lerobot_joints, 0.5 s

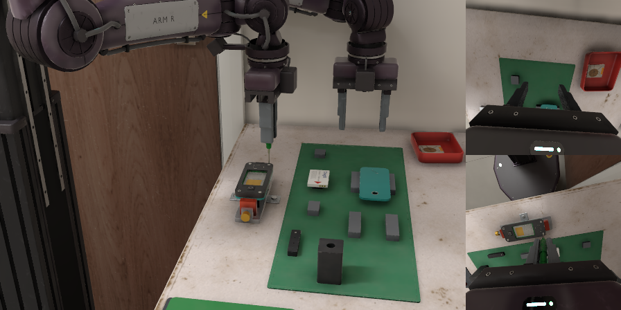R joints 3 -6 -59 83 55 -89 10, 317 74 98, 0 0 -100, 9 100 0, 13. L joints 10 8 -1 74 -53 -79 -37, 470 216 66, 0 0 -100, 100 1 0, 62. Torso joints 890. Base. Camera 465 -847 496, -20 88 -42, 98 21 -4
{"right_j1.pos": 2.6, "right_j2.pos": -5.8, "right_j3.pos": -59.1, "right_j4.pos": 83.1, "right_j5.pos": 54.9, "right_j6.pos": -88.7, "right_j7.pos": 9.6, "right_grip.pos": 12, "left_j1.pos": 10.0, "left_j2.pos": 8.1, "left_j3.pos": -1.4, "left_j4.pos": 73.9, "left_j5.pos": -53.3, "left_j6.pos": -79.5, "left_j7.pos": -36.8, "left_grip.pos": 56, "t1.pos": 889.5, "forward.pos": 0.0, "left.pos": 0.0, "turn_left.pos": 0.0}

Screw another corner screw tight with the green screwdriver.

{"right_j1.pos": 1.8, "right_j2.pos": -7.2, "right_j3.pos": -57.7, "right_j4.pos": 81.7, "right_j5.pos": 58.6, "right_j6.pos": -87.5, "right_j7.pos": 73.2, "right_grip.pos": 0, "left_j1.pos": 10.1, "left_j2.pos": 8.1, "left_j3.pos": -1.3, "left_j4.pos": 73.8, "left_j5.pos": -53.3, "left_j6.pos": -79.5, "left_j7.pos": -36.8, "left_grip.pos": 56, "t1.pos": 889.0, "forward.pos": 0.0, "left.pos": 0.0, "turn_left.pos": 0.0}
